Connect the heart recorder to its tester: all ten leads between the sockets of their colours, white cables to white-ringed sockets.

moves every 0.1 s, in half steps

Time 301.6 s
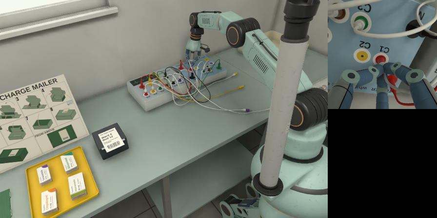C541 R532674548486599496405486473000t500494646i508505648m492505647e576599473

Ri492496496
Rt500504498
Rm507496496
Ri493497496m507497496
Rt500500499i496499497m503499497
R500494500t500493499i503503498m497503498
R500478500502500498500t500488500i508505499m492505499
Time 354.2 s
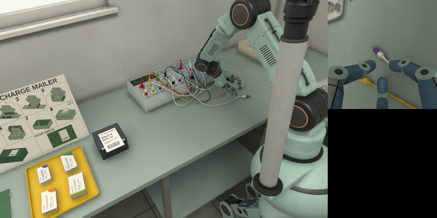C541 R587687493570571499429570501021t500481646i516509646m484509646e573572452

R550522500t500509496i488493494m512493494
R544524500500498500500t500499502i502501502m498501502
R536524499t500506497i493495496m508496496
R524522498500498500500t500496502i506503503m494503503
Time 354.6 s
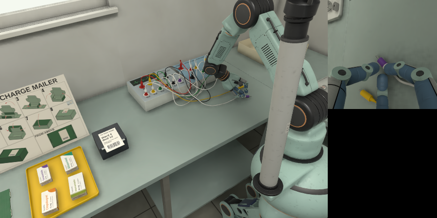C541 R596691493570571499429570500009t500486645i510506644m490506644e576573455

R510520499
R502520500
R502518500t500498501
R502512500
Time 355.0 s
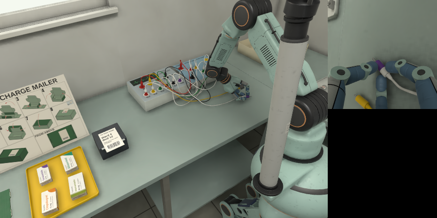C541 R598695493570571500429570500015t500483646i514505645m486505645e576575457

Ri502504502m498504502
Ri502506503m498506503
Ri503507503m497507503
Ri489497498m512498498
Ri482495491m519496491
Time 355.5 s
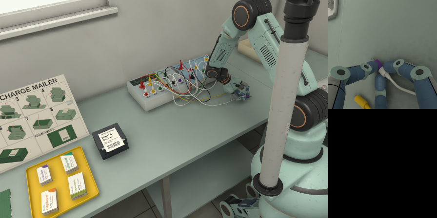C541 R598696493570571500429570500013t500483646i513503645m487503645e576575457

Rm518496491
Ri484499492m515499492
Ri484501493m514501493
hold
Ri485501493
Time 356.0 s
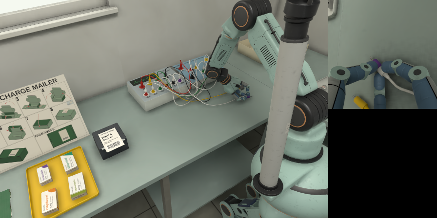C541 R599696493570571500429570500010t500483646i511501644m489501644e576575457

R500502502
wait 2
R498496500
R498488500
R498482500
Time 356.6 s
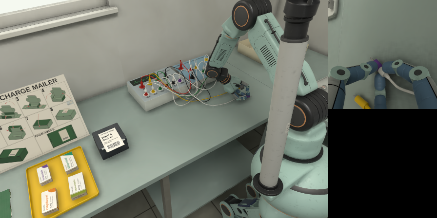C541 R598695493570571500429570500011t500483646i511502644m488502644e576575457

R498478498
R498472498
R500470500
R500480500
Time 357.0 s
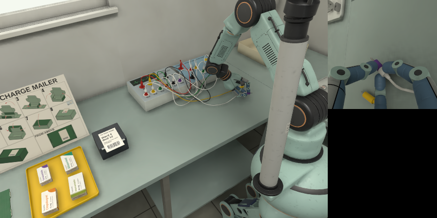C541 R598690493570571500429570500011t500483646i511502644m488502644e577571454

hold
hold
hold
R499468510501502514500
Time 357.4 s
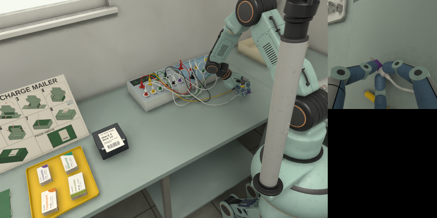C541 R598689493570571500429570500011t500483646i511502644m488502644e578570453

R496432518502502528500
R492406527501502538500
R489398537500502546500
R482398552503502552500
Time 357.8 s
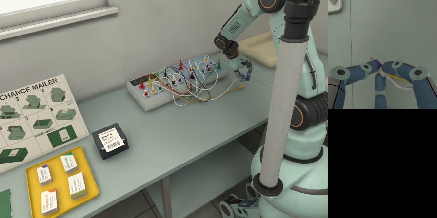C541 R595668500544590500410544502011t500483646i511502644m488502644e590556441

R478408564503504556500
R471426579501504556500
R468446589501502556500
R463466602503502556500
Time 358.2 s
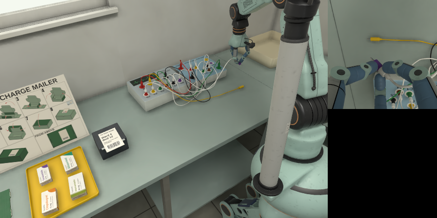C541 R587653518504600501400504504011t500483646i511502644m488502644e599552439

R459484610503502554500
R456500614503502552500
R456508614503502552500
R457514610502502550500
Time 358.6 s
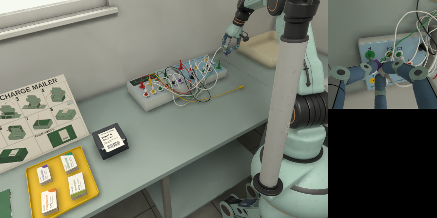C541 R576652542466594502406466506011t500483646i511502644m488502644e603564456

R457520608504504550500
R461534600504504550500
R466548587502502548500
R475568560502502540500
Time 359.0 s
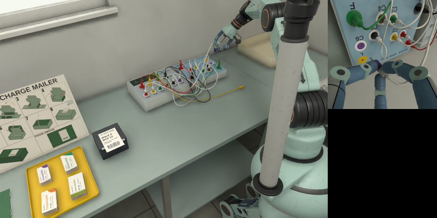C541 R568658563437577504423436506011t500483646i511502644m488502644e608586474

R487582531501502530500
R493570511501502516500
R496552502501502508500
R498526500
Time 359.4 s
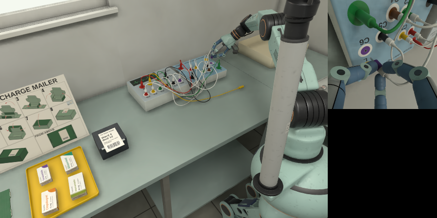C541 R566670566429570505430428506011t500483646i511502644m488502644e610598480

hold
hold
hold
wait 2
R498510498498500500500
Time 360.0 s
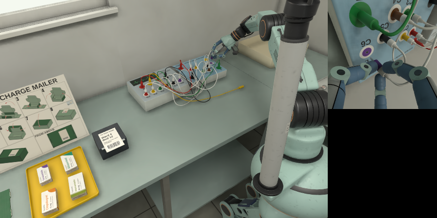C541 R566671566428570505431428507011t500483646i511502644m488502644e610599480

R496518496496500500500
R496520498
R498514500
R500512500
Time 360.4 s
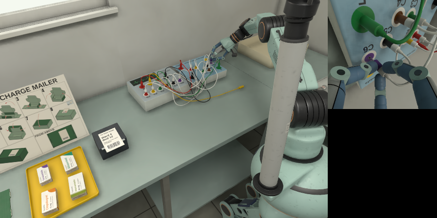C541 R565675565428570504431428508011t500483646i511502644m488502644e610601481

R500510500
hold
hold
hold
R502506500
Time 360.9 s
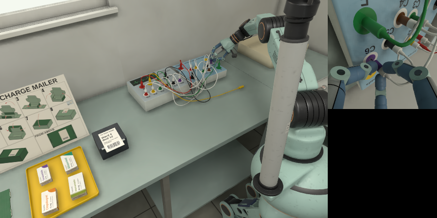C541 R566676565428570504431428508011t500483646i511503644m488503644e610601481

R502510500
R502512500
R500514500
R500512500
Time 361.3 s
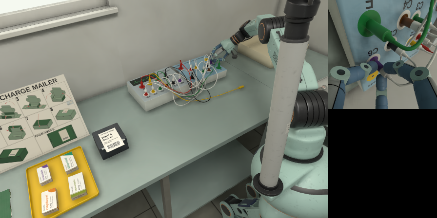C541 R566677565428570504431428508012t500483646i511504644m489505644e610602482

hold
hold
R498504498i489497495m511497495
R498500498500500496500i496499498m504499498
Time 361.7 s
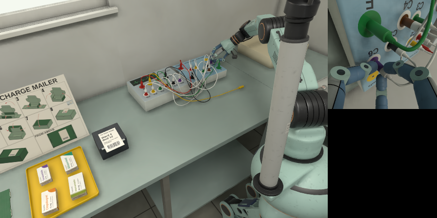C541 R566677565429570504431428508012t500483646i511504645m488505644e610602482

R496496500498498482500t500499500i501501500m499501500
R494490501497498464500t500497500i502502500m498502500
R494486501496500456500
R494484501496500456500
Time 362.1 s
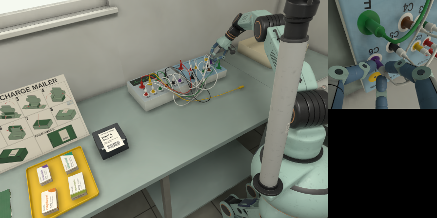C541 R566676565448586502415448508017t500480646i513506645m486506645e605599480

R494486503498500456500
R494486503498500454500i502501500m499501500
R492486503498500454500i503503501m498502501
R492488503498502458500m497503502
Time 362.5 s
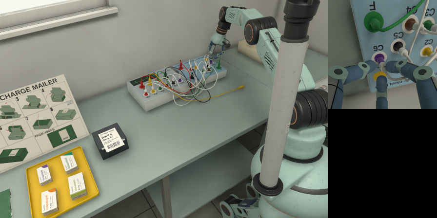C541 R565673565479598501403479509019t500480646i515507645m485508645e596601480

R496494500498502474500i503503502
R498498500499500490500m498502501
R502500500
hold
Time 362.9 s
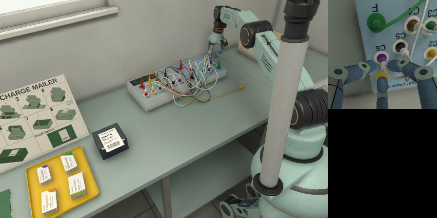C541 R565672565487599501401487509023t500480646i517509647m483510646e593605480

Ri500501500
Rt500505500i495498500m504498500
R498500498
R496498498500500502500t500505500m504498500
R496498498t500505500i495497500m504498500
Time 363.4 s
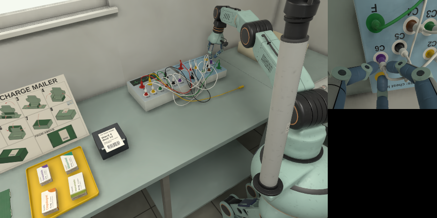C541 R565672565486599501401486509016t500484646i514508647m486508646e593605480

Rt500505500i495497500m504498500
Rt500505500i495497500m504498500
Rt500505500i495497500m504497500
R500506500t500505500i495497500m504497500
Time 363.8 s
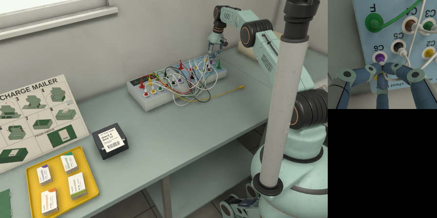C541 R564672565486599501401486509004t500490647i508505647m490506647e593604480

R500512500t500505500i495497499m504497500
R500518500t500505500i499500499m500500499
R500522500t500503498i493497496m506497497
R500524500t500506497i488494494m511494494
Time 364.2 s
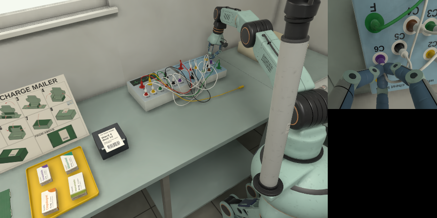C541 R564674565486599501401485509001t500496646i508505647m490506647e593604480

R498528500t500507495i485491491m515491492
R498532500i485491492
R498532500t500507496
R500530500
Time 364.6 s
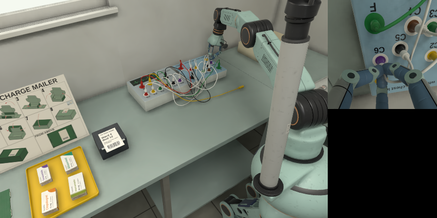C541 R564675565485599502402485509000t500495645i507503647m491504647e593604480

hold
hold
hold
R498522500t500506497i488494494m511494494
R498512500t500505498i489495495m510495495
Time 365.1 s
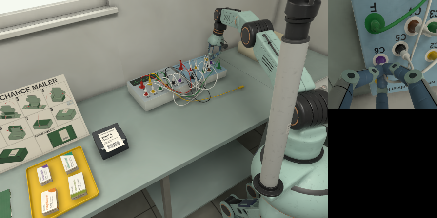C541 R565675565485599502402485509000t500495645i507503647m491504647e593604480

R498504500t500504498i490495495m509496496
R498496500i491496496
R498496500t500504498i491496496m508496496
hold
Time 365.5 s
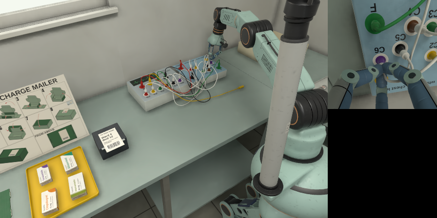C541 R565674565486599501401486509000t500494646i507502648m490504647e593605480

Rt500504498i492497496m508497496
hold
Rt500504498i492498496m507497497
Rt500500499i496500497m504499497
R498494500t500493500i504505499m498503499
R498478500t500488500i509507499m494506499
R500460496500498496500t500488500i509508499m493506499
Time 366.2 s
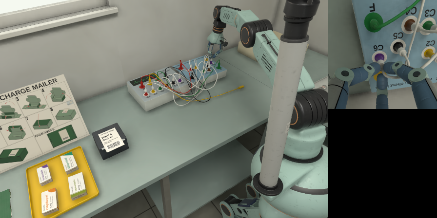C541 R564672565486599501401486509008t500488646i510505647m489506646e592604480

R506444481501494490500t500493500i509507499m494504500
R511434463503490484500i505504500
R516446434506484475500
R524472410507480467500i500499501
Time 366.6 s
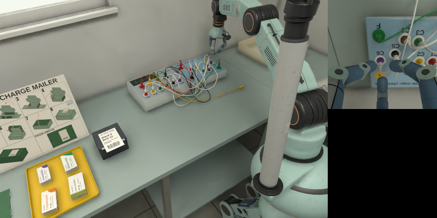C541 R568660555500600504400501500024t500481646i518511646m483510646e591587472

R529488393507478461500
R532500383506476457500i499499500
R532508379506474455500
R532514381508474455500
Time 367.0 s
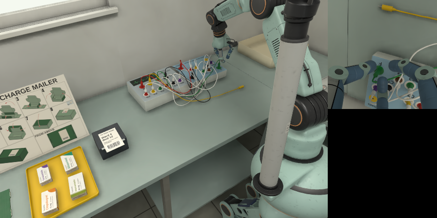C541 R576660530529595513407531483023t500481646i517510646m483510646e588564452

R528528389508476455500
R527546397508476455500
R521566418506476457500
R515582438505478461500
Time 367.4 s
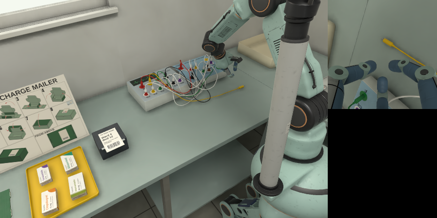C541 R582671510554580527426560470023t500481646i517510646m483510646e583558441

R507584463505484469500
R504576480504488478500
R501550492501492488500
R500522498
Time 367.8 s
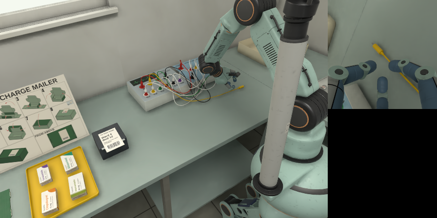C541 R583684506562571533438570466023t500481646i517510646m483510646e574567447

hold
R500500500500500500500
Rt500501500i499500500
R512506505t500502499i497498499m503498499
R533514515500502500500t500508497i489494495m510494495
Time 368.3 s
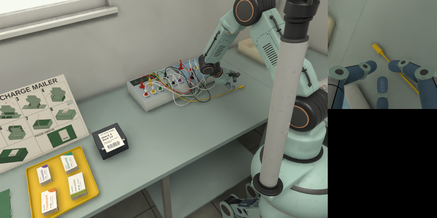C541 R584685506562571534438571466022t500481646i517510646m484510646e574567448

R544520522t500503499i496497498m504497498
R546520524500502500500t500508497i490494495m510494495
R544522522500502500500t500500501i500500501m500500501
R538524519t500505498i494497498m506497498
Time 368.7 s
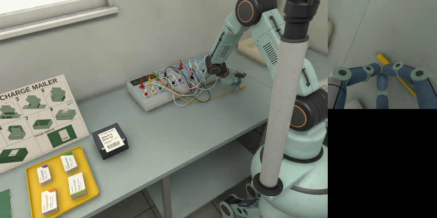C541 R594689511563571532437571467003t500488644i508504642m492504642e578570453

R527522514502502500500t500494503i507504504m493504504
R513522507
R504520502
R502518502
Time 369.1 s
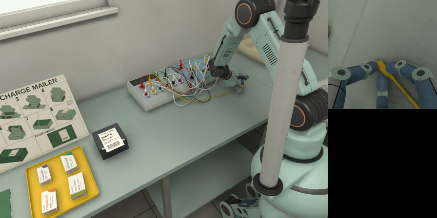C541 R598694513563571532437571468016t500483646i514508646m486508646e578573457

R502514500
R500508500i501502501m499502501
Ri502504502
Ri502505502m498505502
Ri500504502m500504502
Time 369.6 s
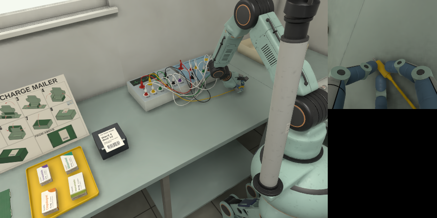C541 R598695513563570532437571469015t500483647i514505645m486505645e578574457

Ri482494491m517494492
hold
Ri485495492
Ri486498493m515498493
Rm514499494
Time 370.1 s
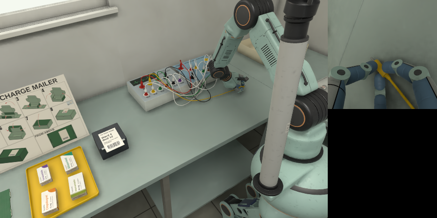C541 R598696513563571532437571468011t500483647i511502644m489502644e578575458

hold
hold
hold
hold
R500494500
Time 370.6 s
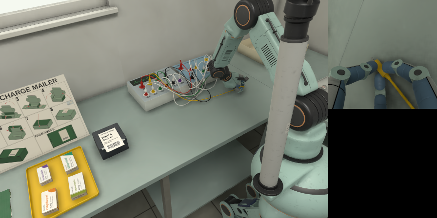C541 R598696513563571532437571468011t500483647i511502644m488502645e578575457

R500488500
R500482498
R500478498
R500472500
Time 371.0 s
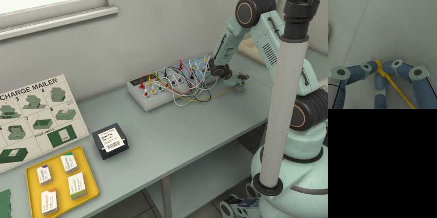C541 R598692513563571532437571468011t500483647i511502644m488502645e579572456

R500470500
R500482500
R500494500
hold
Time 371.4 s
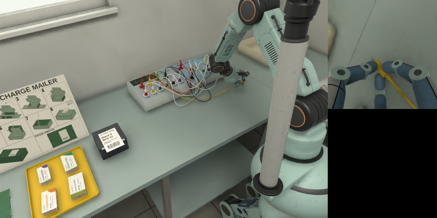C541 R598688513563571532437571468011t500483647i511502644m488502645e580569453

hold
R493476513497504512500
R486450527496510528500
R483432540496514541500
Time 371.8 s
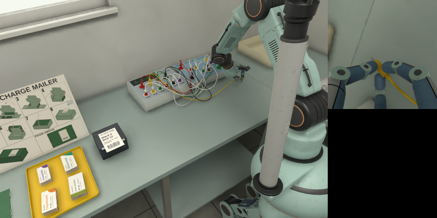C541 R595681517554579528426561470011t500483647i511502644m488502645e583565451

R478426546494516547500
R474424552494516551500
R473430557494516551500
R469436563493516553500
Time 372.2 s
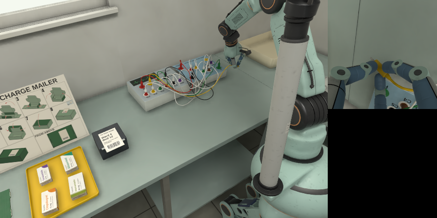C541 R588666529524595519406528479011t500483647i511502644m488502645e593558446

R468446565493516555500
R464458569495516555500
R462470574495518553500
R459484580493518553500
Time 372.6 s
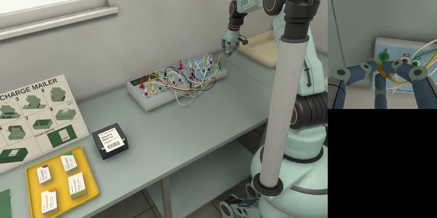C541 R579657544487598514401489491011t500483647i511502644m489503645e599563454

R457498584495518555500
R454510588495518555500
R453518586495516553500
R453528586495516553500
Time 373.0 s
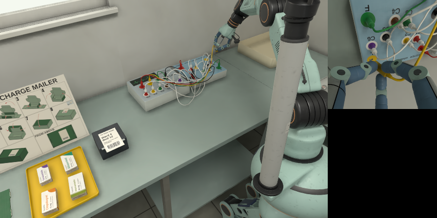C541 R568658563452587513413451504011t500483647i511500644m489504645e603578469

R455538584495518553500
R464554567494514545500
R474564548497510534500
R484560527498508520500
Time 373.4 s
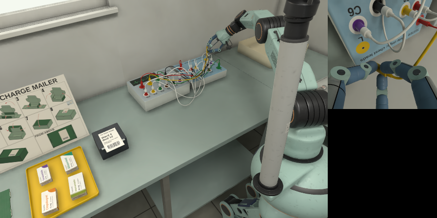C541 R561666576432572515429430512010t500483647i510499643m490505645e607602481

R491546511499504510500
R496526502
hold
R500502500500502500500
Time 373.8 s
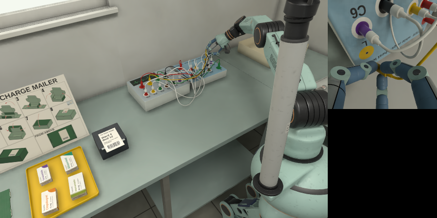C541 R560672577429569516433427514010t500483647i510499643m490505645e607607483

hold
hold
hold
hold
R503468494497498494500
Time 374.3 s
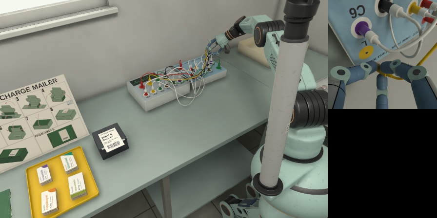C541 R560672577429569517433427514010t500483647i510499643m490505645e607606483

R511436483497498484500
R526434456497494466500
R544452430496492450500
R553468417495492442500
